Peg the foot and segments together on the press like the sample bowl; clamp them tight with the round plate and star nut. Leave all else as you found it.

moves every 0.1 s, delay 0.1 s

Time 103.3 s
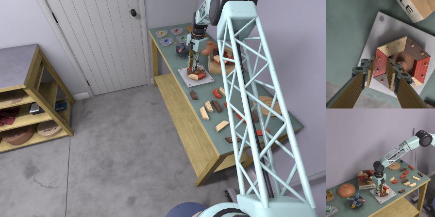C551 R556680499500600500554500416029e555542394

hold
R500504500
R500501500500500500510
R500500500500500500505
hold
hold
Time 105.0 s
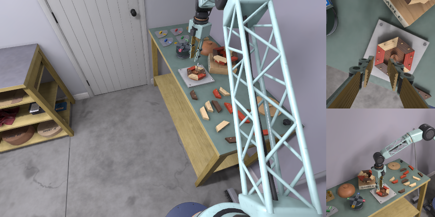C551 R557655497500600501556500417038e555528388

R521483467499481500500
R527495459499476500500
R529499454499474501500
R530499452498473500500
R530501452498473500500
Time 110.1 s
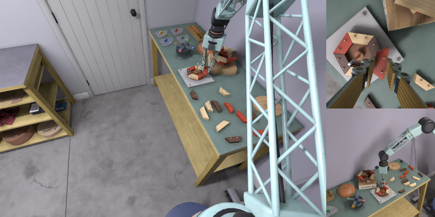C551 R578668480500600500589500454029e568518382

R498511501501500499500
R498511501
R498509501
R499508500
R500507500
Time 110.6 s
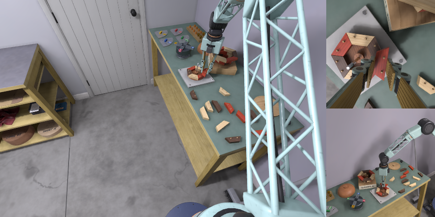C551 R577674480501600501589500453029e567521384

R500507500
R500509500
R500510500
hold
hold
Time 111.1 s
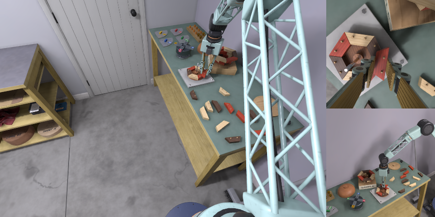C551 R577675481500600500589500454029e568522385

R500505500
R500501500501500500510
R500501500501500500505
hold
R500500500
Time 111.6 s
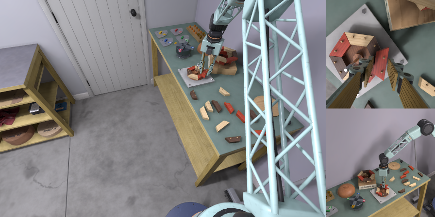C551 R577675480500600501589501453035e568522385

hold
R500496500
R500494500
R500486500
R500481499
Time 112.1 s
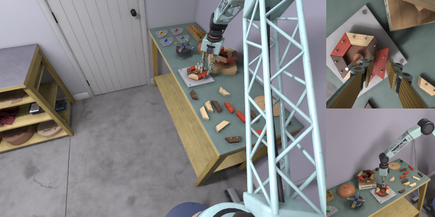C551 R577673480500600501589500454034e568521384

R502480494500498500500
R506482487499496500506
R512487474499493500500
R517494461499489500500
R521498450500486500500
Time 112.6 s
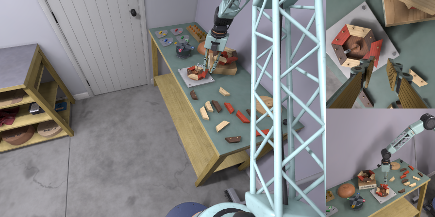C551 R581665472500600501592500461037e569511378

R523499446499484500500
R524500443498483500500
R524501443498483500500
R524505443498484500500
R525510443497484500500
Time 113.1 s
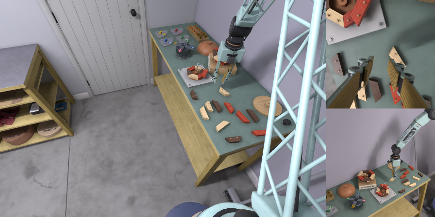C551 R594665441500600503600500492040e578493364

R525518444497484499500
R523523445497484499500
R520525452497486500500
R517523462498489500500
R510517477498493499500
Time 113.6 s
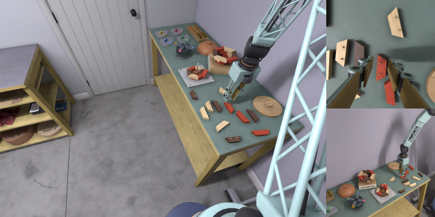C551 R607677411499600502597500522040e591488356

R504509488498497499500
R501503496498499499500
hold
R500500501
hold
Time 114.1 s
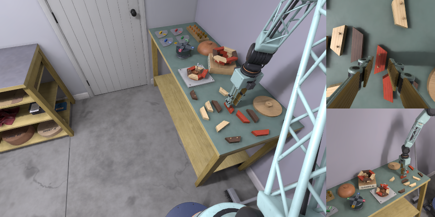C551 R608679408500600501597500525040e592489357

hold
hold
R500502500
R500504500
R500509500
R500513499
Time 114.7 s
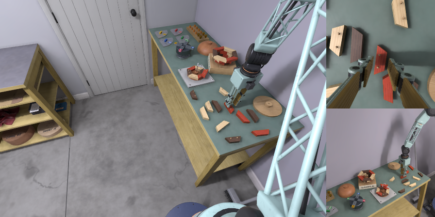C551 R608680408500600500597500525040e592490358

R500515500
R500514500
R500510500
R500506500500500500480
hold
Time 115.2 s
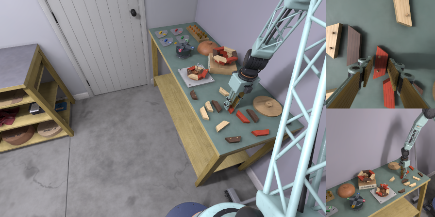C551 R608687408500600500597500525040e593495362

hold
hold
hold
hold
R500499500
